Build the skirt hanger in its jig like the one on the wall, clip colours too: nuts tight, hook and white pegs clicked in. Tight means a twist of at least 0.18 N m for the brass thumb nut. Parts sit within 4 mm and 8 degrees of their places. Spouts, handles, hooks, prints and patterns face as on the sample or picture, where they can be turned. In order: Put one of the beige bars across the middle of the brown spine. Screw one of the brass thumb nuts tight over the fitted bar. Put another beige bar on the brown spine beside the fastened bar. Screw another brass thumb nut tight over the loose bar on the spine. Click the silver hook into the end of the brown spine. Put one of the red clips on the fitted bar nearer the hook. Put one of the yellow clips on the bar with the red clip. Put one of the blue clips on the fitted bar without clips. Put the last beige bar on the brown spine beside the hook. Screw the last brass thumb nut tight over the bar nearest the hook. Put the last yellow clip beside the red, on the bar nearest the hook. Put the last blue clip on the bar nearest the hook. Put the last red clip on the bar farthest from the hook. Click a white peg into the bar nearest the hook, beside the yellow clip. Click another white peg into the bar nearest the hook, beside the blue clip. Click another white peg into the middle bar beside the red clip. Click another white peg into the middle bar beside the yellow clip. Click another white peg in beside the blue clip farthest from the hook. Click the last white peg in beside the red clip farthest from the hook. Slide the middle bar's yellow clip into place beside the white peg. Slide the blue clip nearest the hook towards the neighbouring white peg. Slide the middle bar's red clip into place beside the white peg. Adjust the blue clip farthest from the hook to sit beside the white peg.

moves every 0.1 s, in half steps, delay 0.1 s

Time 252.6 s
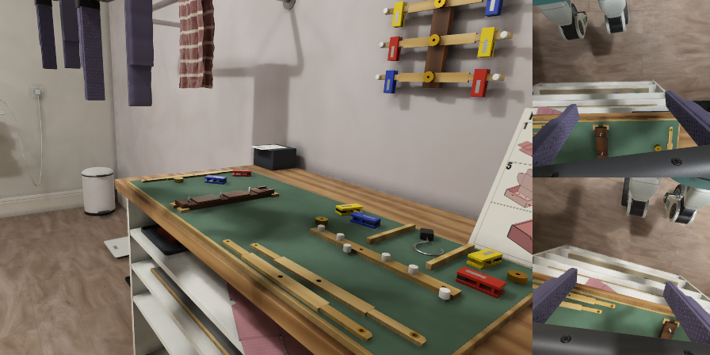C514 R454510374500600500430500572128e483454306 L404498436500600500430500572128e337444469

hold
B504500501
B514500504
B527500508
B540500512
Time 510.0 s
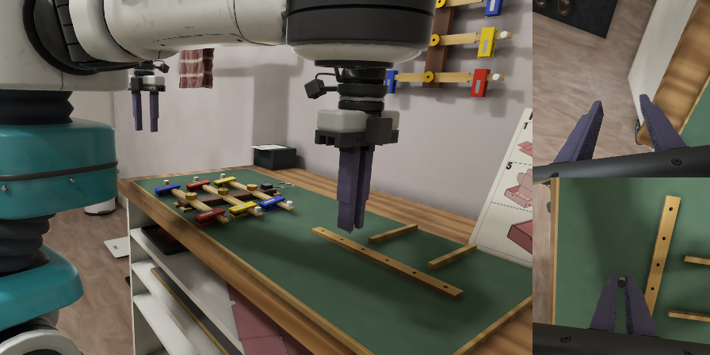C514 R533554390501600499580500560012e515488316 L404541560500600500591500458054e343484517

R400500574
R400500574
R398502576e548464598 Le501500499
R397502574e544458612
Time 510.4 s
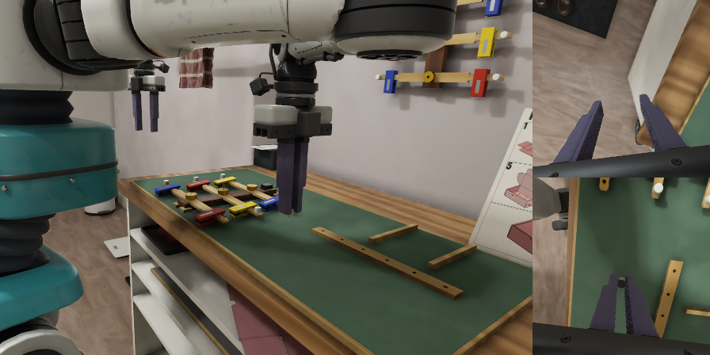C514 R510554406501600499580500560012e525485330 L404541560500600500591500458054e343484517

R401498573e534462627
R404500570
R422500560
R442502543
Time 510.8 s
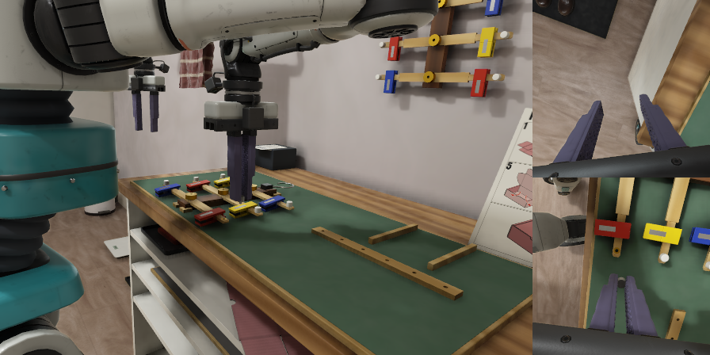C514 R489554421501600499580500560012e532477358 L404541561500600500591500458054e343485517

R470500523
R491500508
R499500501
hold
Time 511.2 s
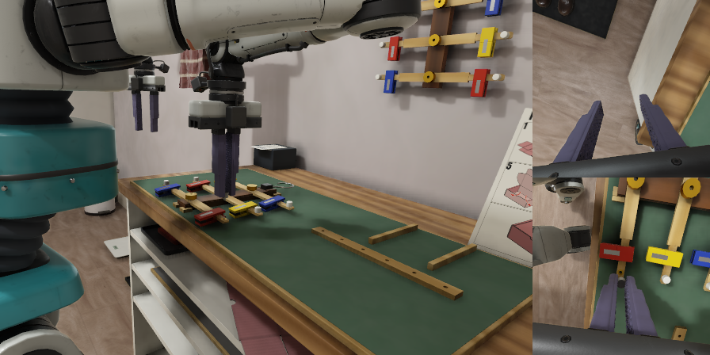C514 R484554425500600500580500560012e533476369 L404541560500600500591500458054e343485517

R500504500
R500524500
R499542499
R500542497
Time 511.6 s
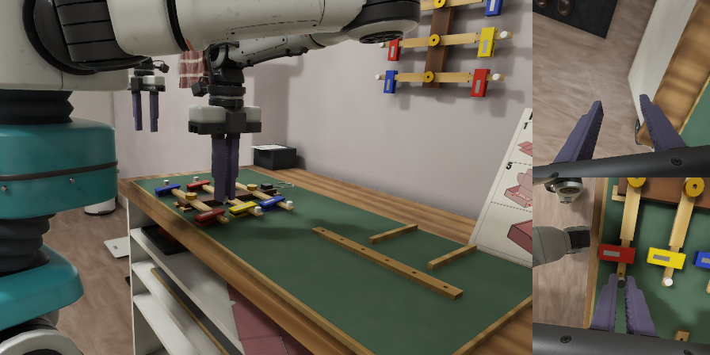C514 R483556425500600500580500560012e533477369 L404541560501600500591500458054e343485517

R501532499
R501526499506500503500
R501522499508500506500
R501520499508500506500
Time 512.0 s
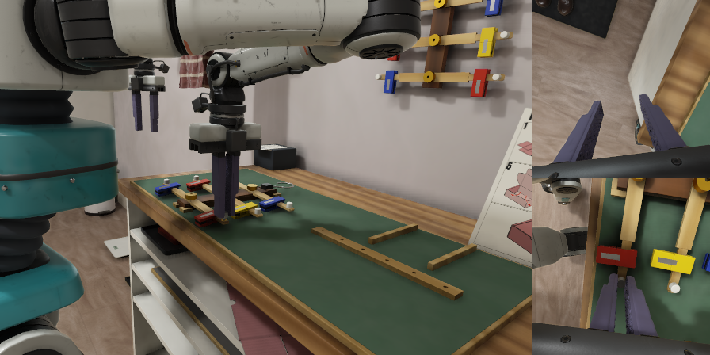C514 R484564425498600502580500560012e533481369 L404542561501600500591499458054e343485517

R500520500506500503500
R500520500
R500524500e501506504
R500522500e501500507
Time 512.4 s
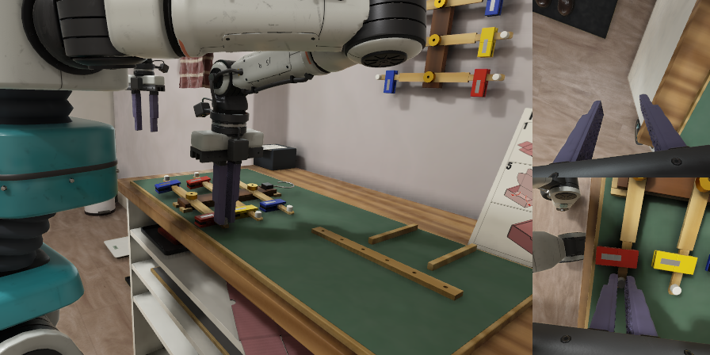C514 R483567424496600506580499560012e533484364 L403541560501600500591499458054e343485517

Re501506504
hold
hold
R501504499497502500500
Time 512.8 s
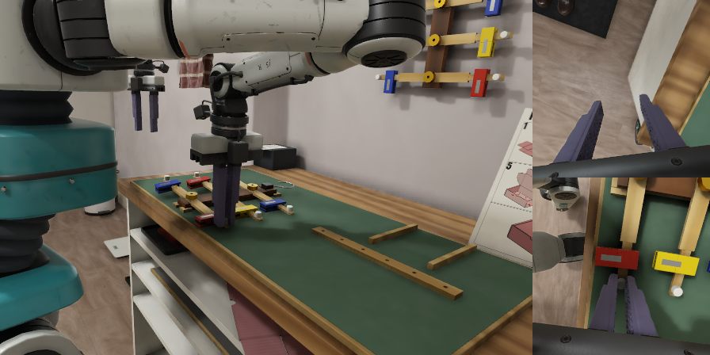C514 R483568425496600506580499560012e533484365 L403542560501600500591500458054e343485517

R501494499494500497500
R500488500492500494500
R499486501490500493500
R500490500493500496500
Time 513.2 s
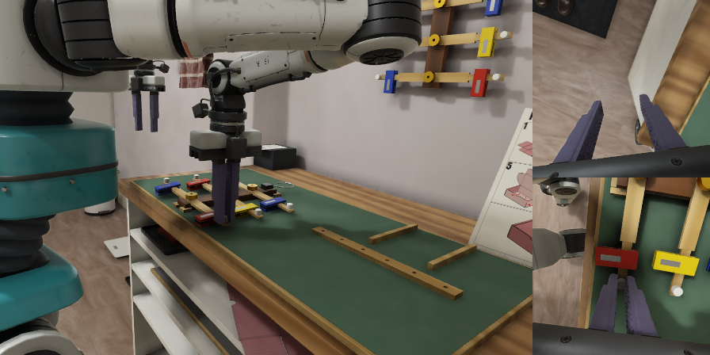C514 R483566425499600502580500560012e533483368 L404541560500600500591500458054e343485517

hold
hold
hold
R500500500500500500510
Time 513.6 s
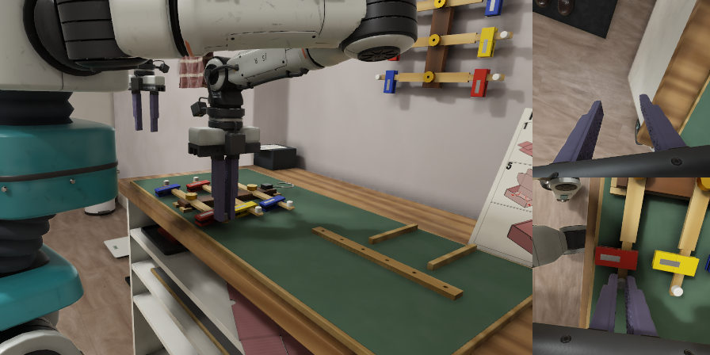C514 R483566425500600500580500560012e533482371 L404541561501600500591500458054e343485517

R500500500500500500508
hold
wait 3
R500496500
R499482501
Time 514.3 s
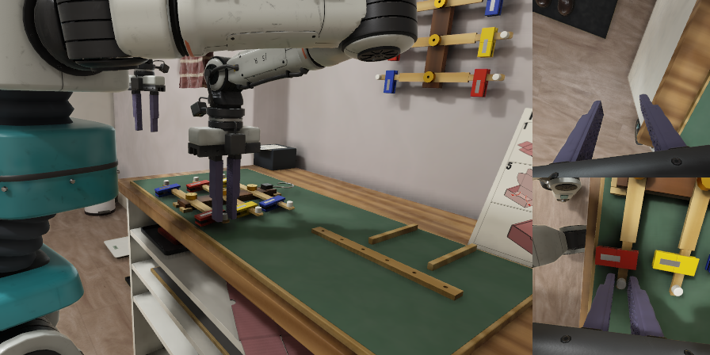C514 R483566425500600500580500560020e533482371 L404541560500600500591500458054e343485517

R499472501
R500480500
hold
R500500500
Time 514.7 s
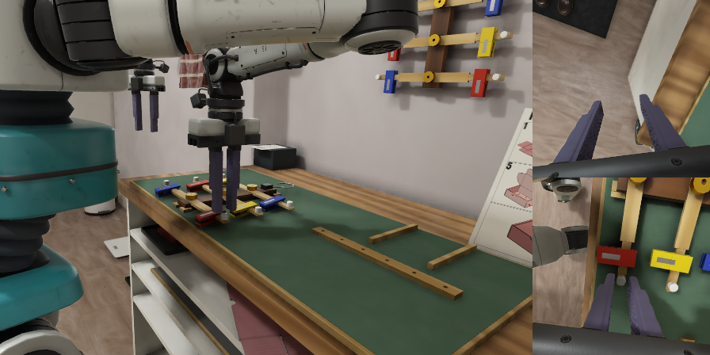C514 R483561425500600500580500560020e533480370 L403541560501600500591500458054e343485517

hold
R500500500500500500480
hold
hold
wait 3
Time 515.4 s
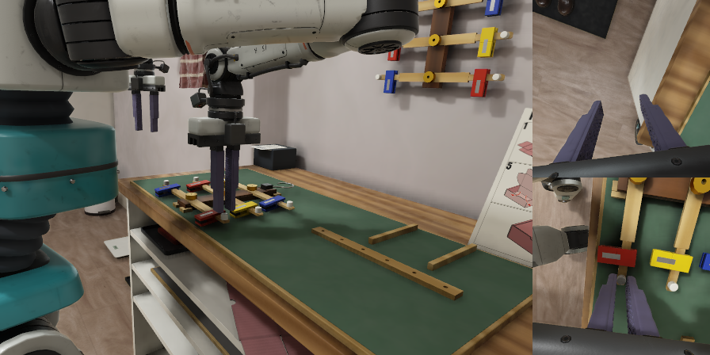C514 R483561425500600500580500560003e533480370 L404541560500600500591500458054e343485517

R500502500501500501500
R500508500504500504500
R500514497507500504500
R502518496507500504500
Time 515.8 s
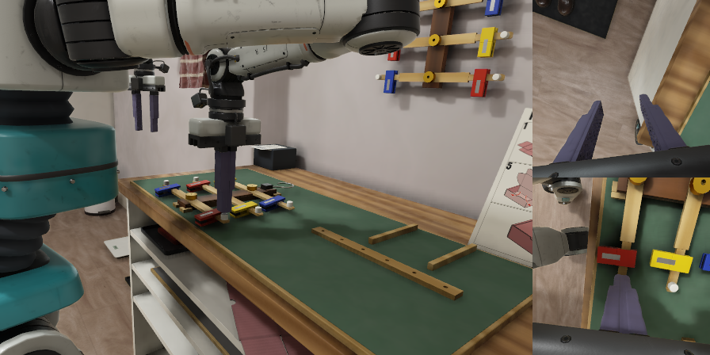C514 R483562425499600501580500560000e533481369 L404542561501600500591500458054e343485517

R501518499507500504500
R501518501
R500518503501500501500e501504499
R500522503e501502504
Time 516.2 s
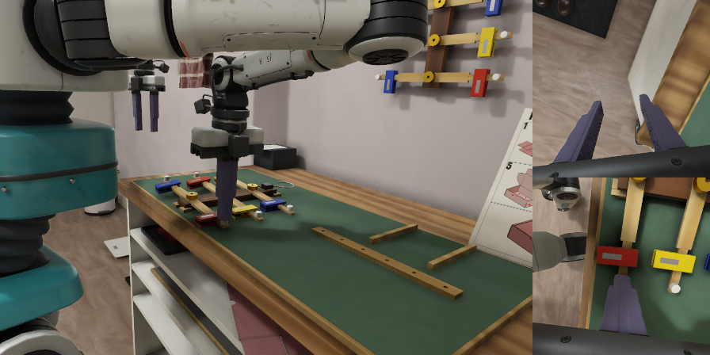C514 R484565424496600506580500560000e533483364 L404541560501600500591500458054e343485517

R500528503
hold
hold
hold
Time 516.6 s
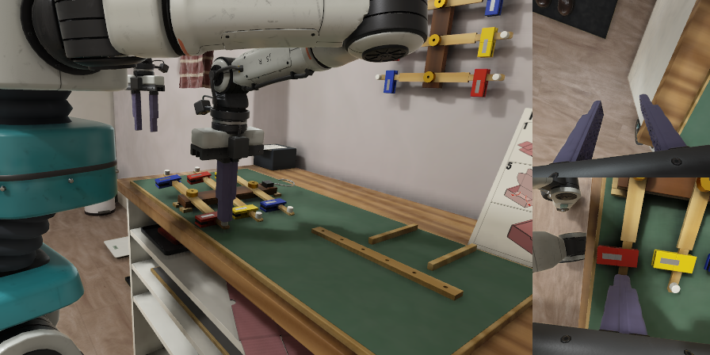C514 R484566424496600506580499560000e533483364 L403541560501600500591499458054e343485517

R500512503497500500500
R500498503496500498500
R500488503493500496500
R498480504490500493500
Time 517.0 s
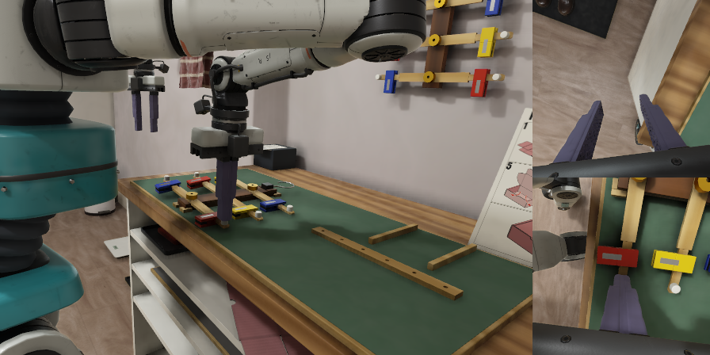C514 R483565424497600504580500560000e533482365 L403542561500600500591500458054e343485517

R499484501
hold
hold
hold
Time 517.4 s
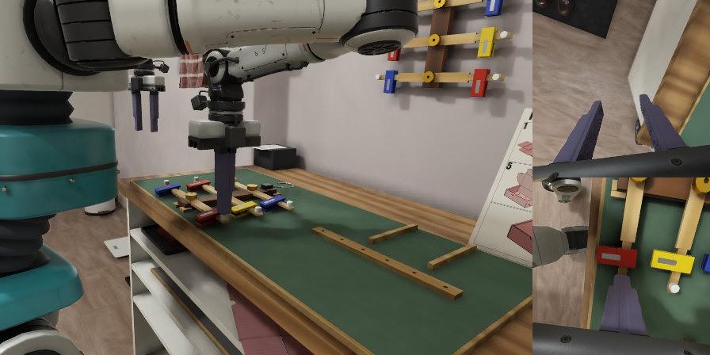C514 R483563425500600500580500560000e533480370 L404541561501600500591500458054e343485517

hold
hold
hold
R505484511500500497540
R512468527503500494540
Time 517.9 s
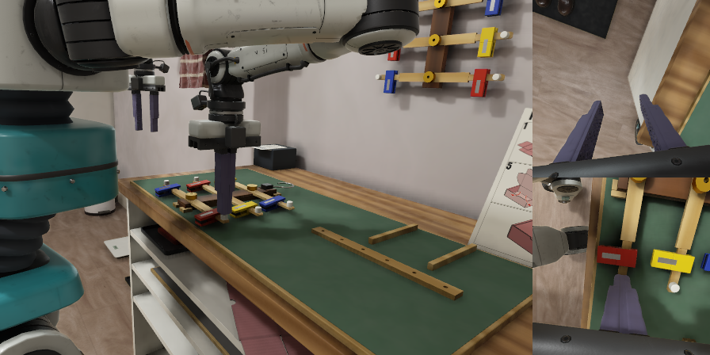C514 R483562425500600500580500560000e533480370 L404541560500600500591500458054e343485517

R525476556507502490540
R536494576509502486540
R534504572509500486540e494490544
R525506553507500490540
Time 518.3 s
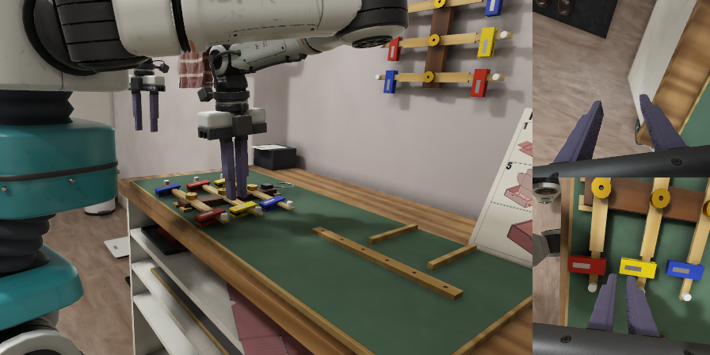C514 R488558436507600504581492559014e532477377 L404541560500600500591500458054e343485517

R513502529506500495535
hold
hold
hold
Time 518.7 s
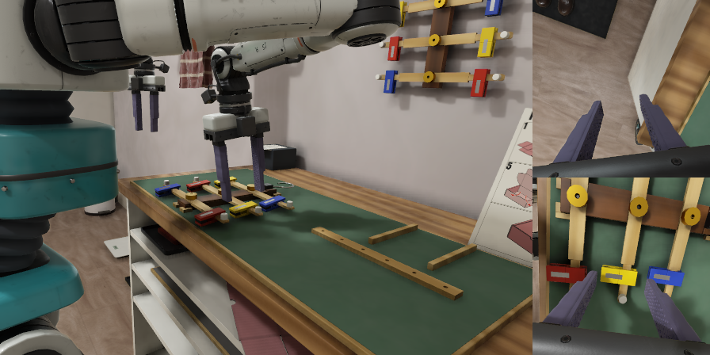C514 R492559443512599508580486558071e531476381 L404541560500600500591500458054e343485517

R500522500499500501500
R500542500497500503500
R500546500
R501536501
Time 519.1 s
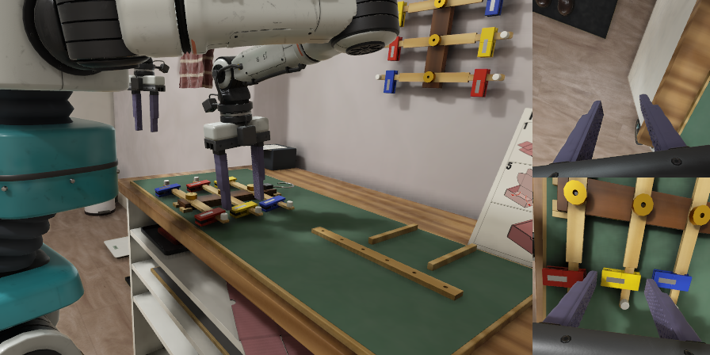C514 R492565443510599507580488559071e531479382 L404542560500600500591500458054e343485517

R500520500
hold
hold
R500500500
R500500500501500501484
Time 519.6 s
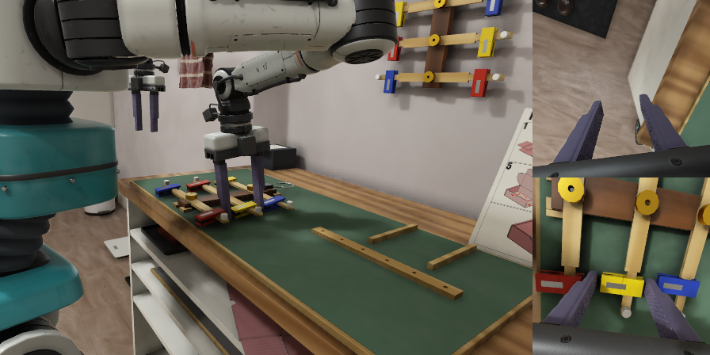C514 R492568443510599507580488559071e531482383 L404541560501600500591500458054e343485517

hold
hold
hold
hold
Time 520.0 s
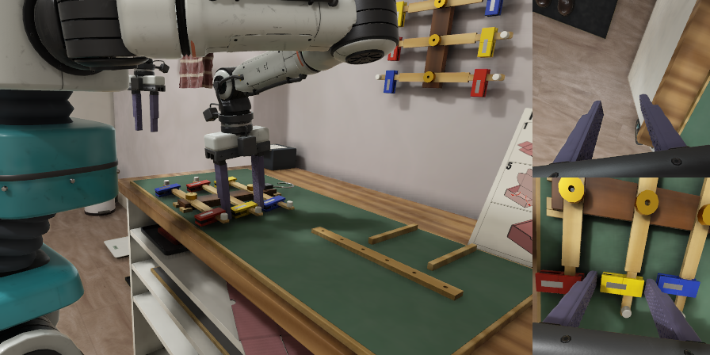C514 R492568443510599507580488559068e532482382 L404541560501600500591500458054e343485517

hold
R500500500499500501500
R501500499494500505500
R501500499493500510500
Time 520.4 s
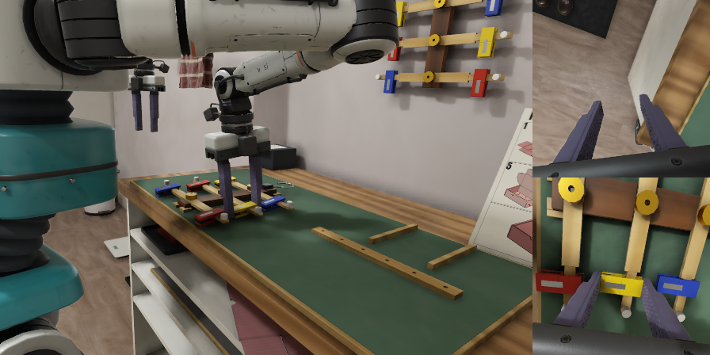C514 R492568443509599506580489559058e532482382 L404541560501600500591500458054e343485517

R503500494494500508500
R506500492
R504500493
hold
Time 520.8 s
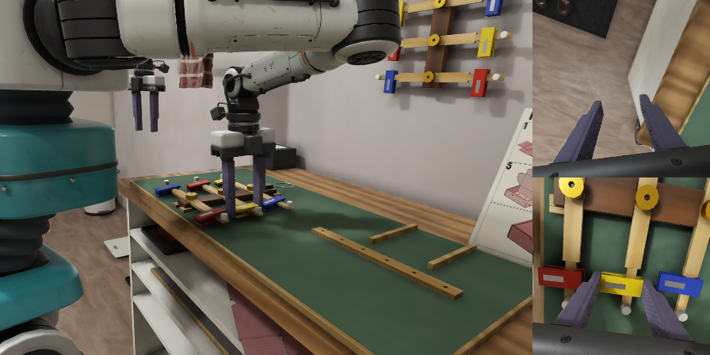C514 R493568442504600503581495559058e532482381 L404541560501600500591500458054e343485517

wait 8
R500500500500500500513
hold
hold
hold
hold
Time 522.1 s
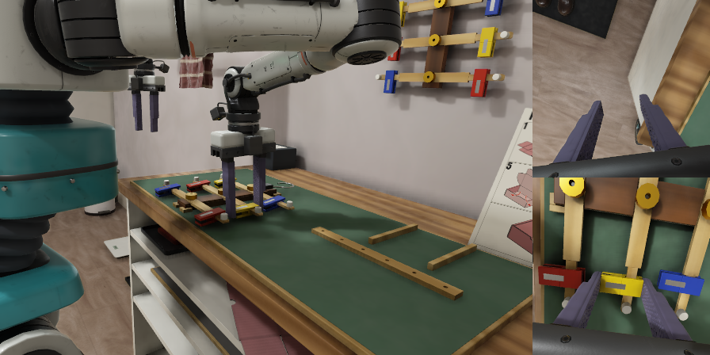C514 R493568442504600503581495559059e532482381 L404541560500600500591500458054e343485517

hold
R501496501
R504476504
R511452509501500499500
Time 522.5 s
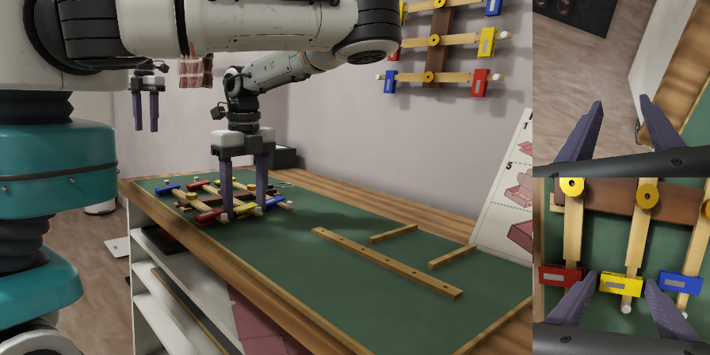C514 R493567442504600503581495559071e532482381 L404541560500600500591500458054e343485517

R536452535503500494500
R563464562506500492500e494478517
R566484564506500492500
R553500551506500492500
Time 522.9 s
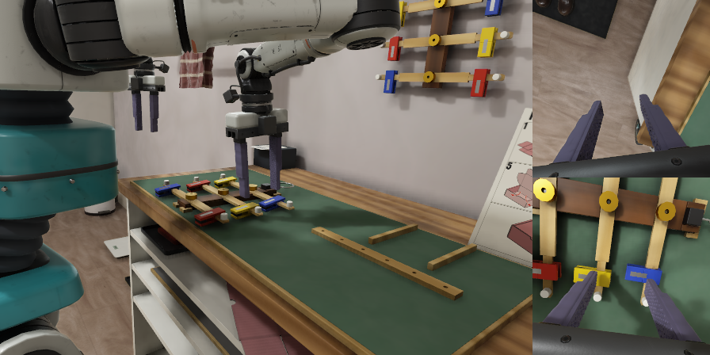C514 R502558452509599506580490559071e531477382 L404542561500600500591500458054e343485517

R529506528
R510504510
hold
R500500500
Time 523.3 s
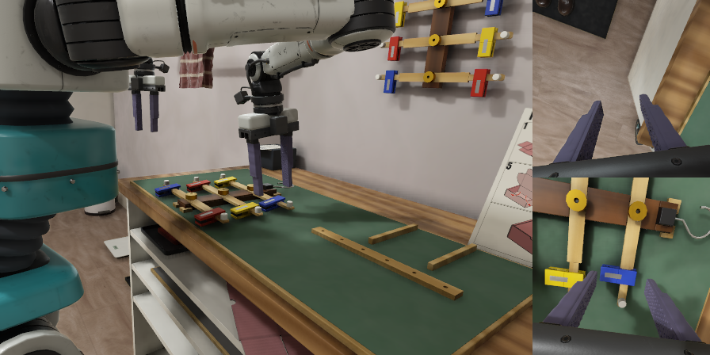C514 R508559457511599508580486559071e531478384 L404541560501600500591500458054e343485517

R500502500
R500518500503500497500
R500538500504498496500
R500544500
R500538500
